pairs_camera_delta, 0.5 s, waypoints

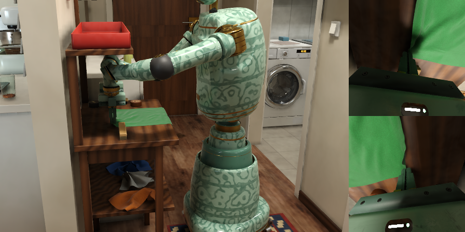R -301 -47 1783, 0 95 31, -98 6 -19, 2. L -264 20 1579, -1 95 32, 98 -5 17, 2. Base. Camera 1324, 0 -95 -31

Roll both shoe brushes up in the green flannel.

R: position x=-44 y=+8 z=-7 rotation rx=+0.0 ry=-0.1 rz=+0.3 grip=-2 | L: position x=-45 y=+8 z=-7 rotation rx=+0.1 ry=-0.4 rz=-0.2 grip=-2 | base forward=+0 left=+0 turn_left=+0.0
